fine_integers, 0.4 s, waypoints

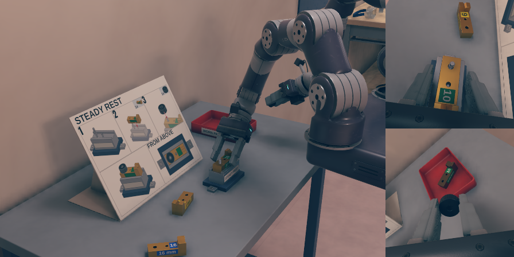R 456 -174 155, 80 3 -59, -19 -93 -31, 31. L 410 152 76, -13 71 -70, 99 17 -1, 52. Base. Camera -399 1196 756, 61 -68 -40, -75 -66 0
45614,-17385,15516,-26015,4639,-12999,3093,41030,15191,7614,-15831,-18620,-6556,5188,0,0,0

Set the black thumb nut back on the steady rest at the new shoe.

44028,-5729,14866,-28166,198,-8388,0,39500,21803,16215,-13562,-19946,-5585,5188,4,1,-1
